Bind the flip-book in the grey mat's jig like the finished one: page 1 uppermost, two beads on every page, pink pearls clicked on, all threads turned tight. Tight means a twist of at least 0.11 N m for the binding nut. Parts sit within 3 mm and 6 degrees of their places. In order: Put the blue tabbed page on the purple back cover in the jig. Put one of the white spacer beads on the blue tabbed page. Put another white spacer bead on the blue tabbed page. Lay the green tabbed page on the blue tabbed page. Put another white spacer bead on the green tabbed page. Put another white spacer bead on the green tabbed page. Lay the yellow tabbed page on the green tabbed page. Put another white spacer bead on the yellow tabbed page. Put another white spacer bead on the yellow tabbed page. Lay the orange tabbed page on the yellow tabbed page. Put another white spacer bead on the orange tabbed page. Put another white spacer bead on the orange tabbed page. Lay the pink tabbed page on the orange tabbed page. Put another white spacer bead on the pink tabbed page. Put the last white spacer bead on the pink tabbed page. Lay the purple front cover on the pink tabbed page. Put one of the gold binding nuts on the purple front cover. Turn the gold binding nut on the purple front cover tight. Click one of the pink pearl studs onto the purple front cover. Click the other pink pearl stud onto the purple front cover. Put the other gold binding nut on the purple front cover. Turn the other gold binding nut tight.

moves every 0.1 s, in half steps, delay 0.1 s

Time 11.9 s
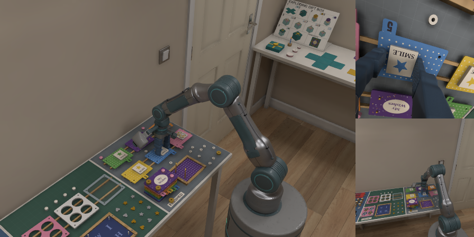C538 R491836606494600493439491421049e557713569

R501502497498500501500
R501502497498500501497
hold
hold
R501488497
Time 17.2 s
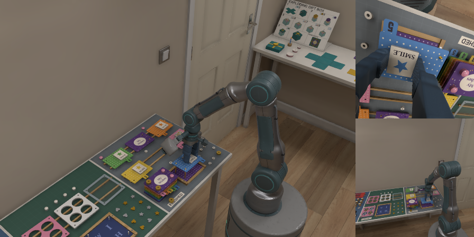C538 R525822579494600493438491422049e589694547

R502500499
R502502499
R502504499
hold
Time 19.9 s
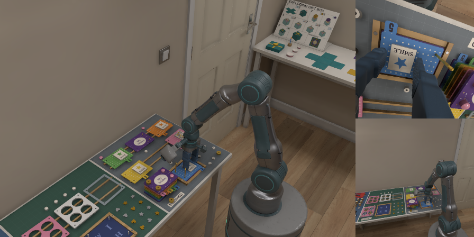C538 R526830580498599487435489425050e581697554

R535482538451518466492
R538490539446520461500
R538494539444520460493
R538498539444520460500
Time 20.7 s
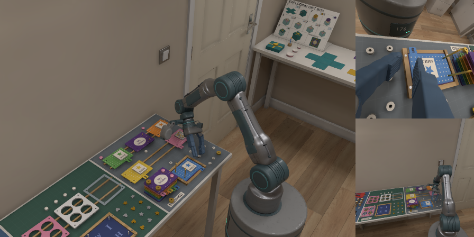C538 R539827596526557422411484458026e563726595

R521526521480506484500
R513518511492502493500
R504506503496500497497
R502498499500500500497
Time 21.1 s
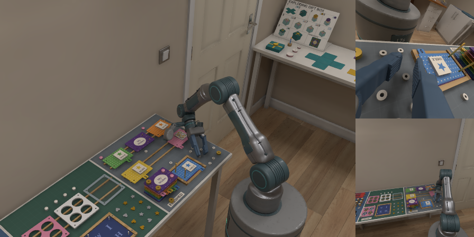C538 R542831600528543414408488463026e562734602

R501498497500500500497
hold
hold
hold
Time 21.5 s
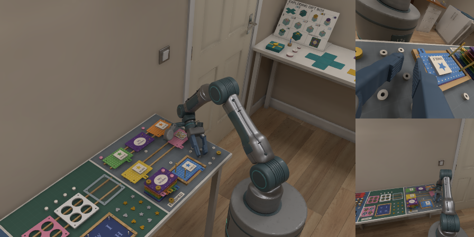C538 R542831600528543414408487464023e562734602

R500504500503500501497
R498510501503500501495
R498514501
R502516499
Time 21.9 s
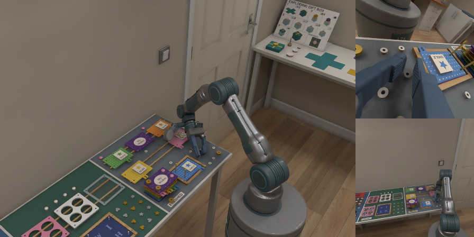C538 R542834601528544415408488463018e561735603

R503510496500500500500
R503504496
R501502497500500500492
hold
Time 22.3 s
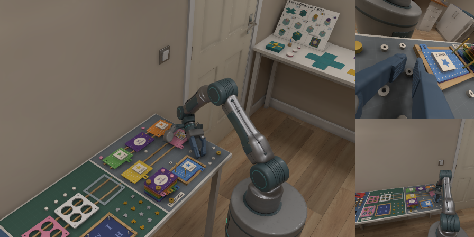C538 R542835601528544415408488463013e561736604

hold
hold
R500488496
R497472495501502502500
R489454488500512500500
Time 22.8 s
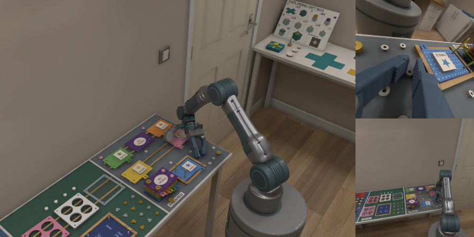C538 R542834601528544414408488464013e562735603

R474446478500524500500
R454446464500538500500
R437448453500548500500
R426452445498556501500
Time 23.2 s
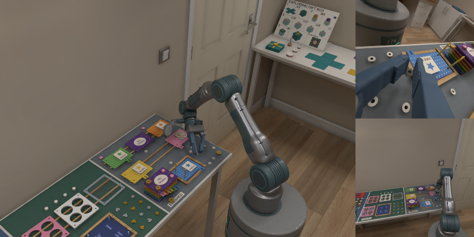C538 R535824595511544411402488482013e566726597

R422456443499560503500
R425466443499556503500
R433474446501548502500
R447486454500532500500
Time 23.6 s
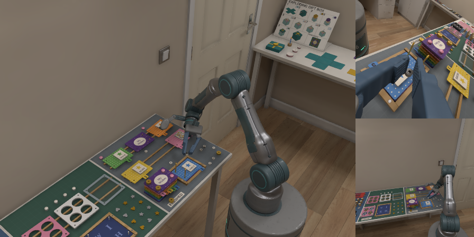C538 R519816584476544413403488520013e572715588

R463494463500520500500
R481498478
hold
R501498497
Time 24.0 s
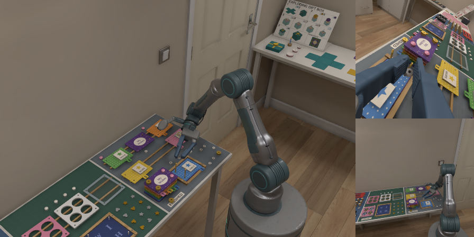C538 R513815578466544417406488532013e572713585

hold
hold
hold
R496498484501500502500
R490498474
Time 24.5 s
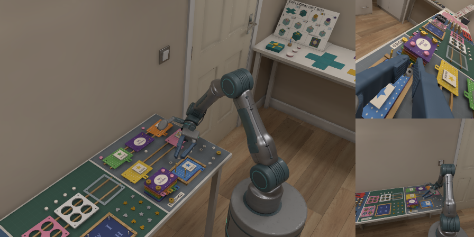C538 R512815578465544417406487532013e571713584

R486498467501500502500
R486498471
R490498478499500503500
R495498487
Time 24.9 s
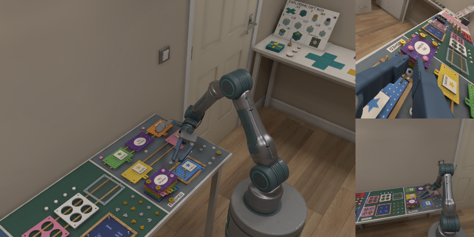C538 R509815572465544417406486532013e570712582

R499502494
hold
R501504497
R501504497
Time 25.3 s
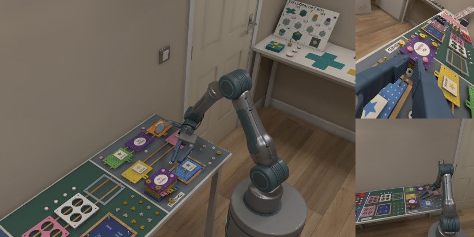C538 R509816571465543417406486532013e569712582

hold
hold
hold
R502514499
R502534499
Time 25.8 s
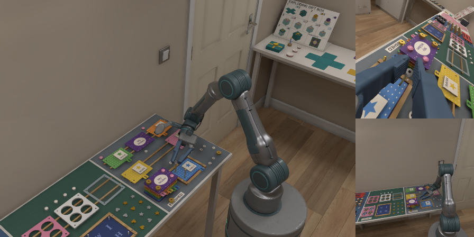C538 R509817571465543417406486532013e569713583

R502548499
R501550497
R501546497
R501540497
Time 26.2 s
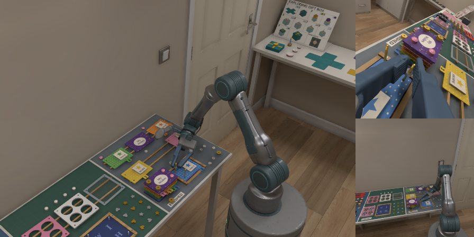C538 R509827571465543417406486532013e564719588

R502524499
R501510497502500499510
R499502498502500499507
hold
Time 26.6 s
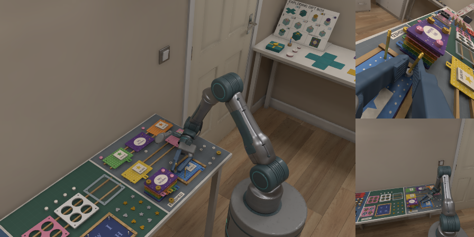C538 R509832571465543417406486532013e563721589

hold
hold
hold
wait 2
R504480511
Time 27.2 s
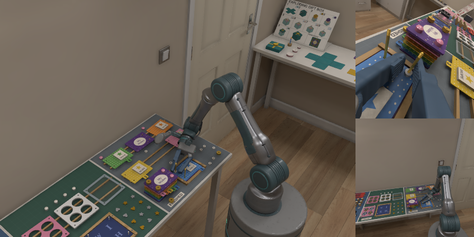C538 R509832571465543417406486532020e563721589

R507462526
R511450540501502502500
R515450547500504500500
R536454556500506500500
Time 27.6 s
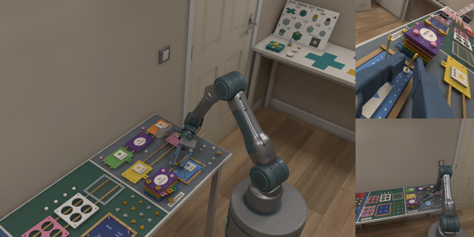C538 R510825578464543417407486533020e568718589

R562462557500510500503
R585478546500514500500
R599496530499514498500
R603516516499514498500
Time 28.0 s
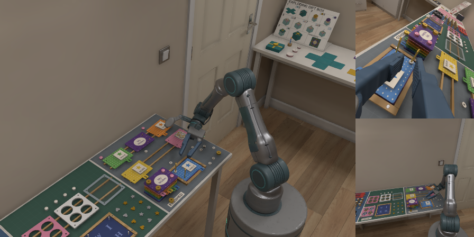C538 R524819589458543421410486541023e580713591

R603528509499512498500
R597538501499510498500
R589542496501508497500
R565544493501506497500
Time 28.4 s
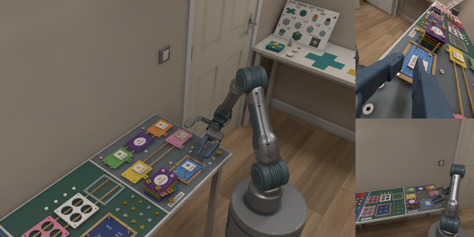C538 R546826591450543425414487550023e591714597

R542538493
R519524494
hold
R503500496
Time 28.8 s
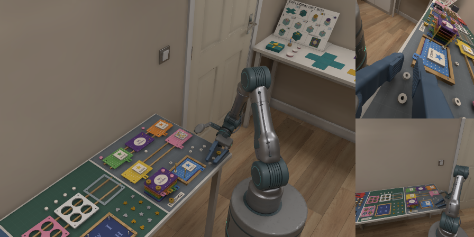C538 R551831590449543426415488551023e594716600

hold
hold
hold
R497502499501500502497
R496508500501500502495
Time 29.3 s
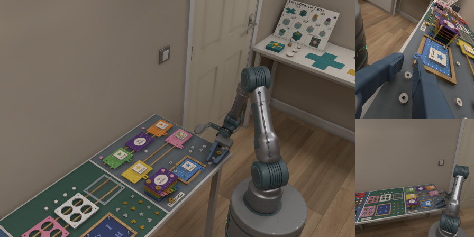C538 R551832590449544426415487551023e594717600

R497514499
R501516497
R501512497
hold
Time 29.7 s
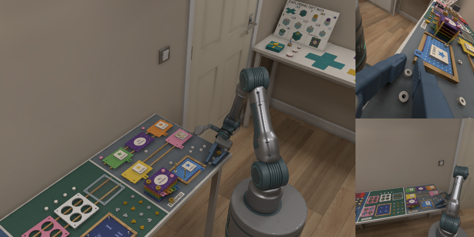C538 R551835590449543425415487551018e593719603

hold
hold
R502502499500500500492
hold
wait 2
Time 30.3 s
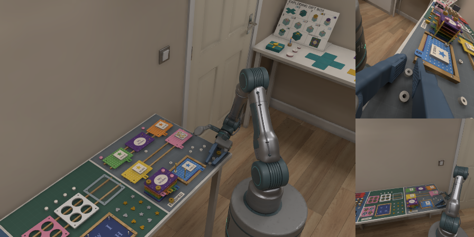C538 R551835590450543425415488551013e593719603

hold
hold
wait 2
R499486498
R498472497
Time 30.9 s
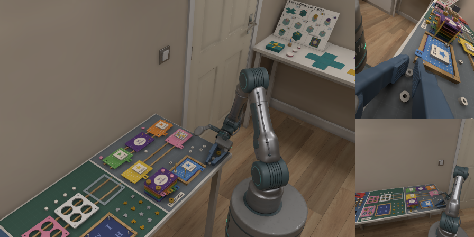C538 R551834590449543425415488551013e593719603

R491456489502502499500
R480450481
R462446469500502500500
R446446457499504503500
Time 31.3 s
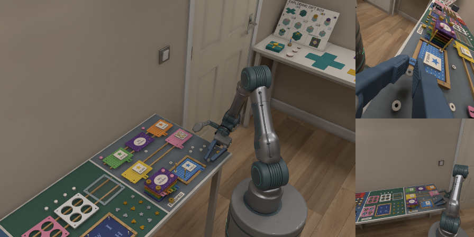C538 R546825587449544426415488551013e592712594

R435450449499506503500
R433456446
R436466447498504501500
R441476448498504501500
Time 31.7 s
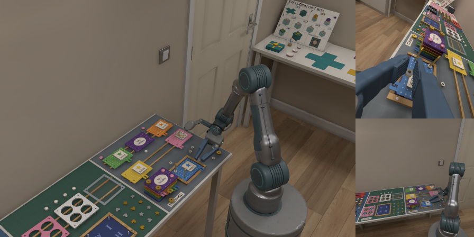C538 R533816576447544428417488554013e588705582

R453486457
R466494468501504502500
R483498482
hold
